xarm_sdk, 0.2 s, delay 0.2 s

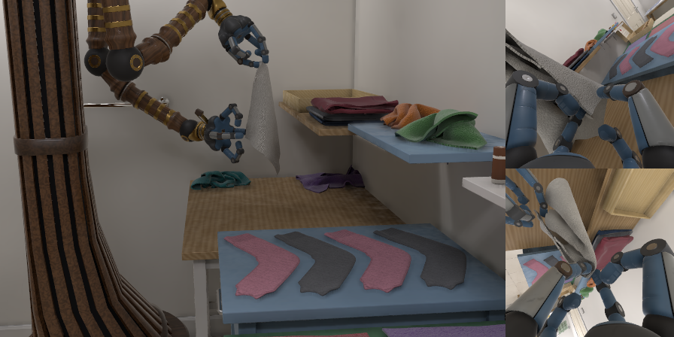R 553 -118 1247, 52 -42 -74, 53 -52 67, 3, tips 0 -8 178, 34 0 132, 2 15 180, -34 0 133. L 502 -117 1010, 54 -84 4, -84 -54 1, 32, tips 0 32 176, 34 0 132, 0 -20 179, -34 0 132. Camera 46 -1943 1282, 25 95 -20, 97 -26 -1
right.set_servo_cartesian([553.1, -117.8, 1246.9, 137.9, -2.7, 47.8])
right.set_gripper_position(15)
right.move_thumb(0.0, -8.3, 177.6)
right.move_index(34.0, 0.1, 132.2)
right.move_middle(2.4, 14.8, 180.5)
right.move_ring(-34.0, -0.2, 132.7)
left.set_servo_cartesian([502.2, -116.7, 1009.7, 9.2, -87.8, 113.4])
left.set_gripper_position(138)
left.move_thumb(0.0, 31.5, 176.5)
left.move_index(34.3, -0.4, 132.0)
left.move_middle(-0.3, -19.9, 179.2)
left.move_ring(-33.8, 0.2, 132.2)

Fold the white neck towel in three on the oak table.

right.set_gripper_position(0)
right.move_thumb(0.0, -3.8, 175.1)
right.move_index(34.4, 0.2, 132.2)
right.move_middle(0.1, 4.7, 176.0)
right.move_ring(-34.4, -0.2, 132.8)
left.set_servo_cartesian([503.9, -121.9, 1011.0, 9.7, -87.9, 112.8])
left.set_gripper_position(140)
left.move_thumb(0.0, 31.9, 176.2)
left.move_index(34.0, -0.4, 132.4)
left.move_middle(-0.3, -19.8, 179.3)
left.move_ring(-33.5, 0.4, 133.0)
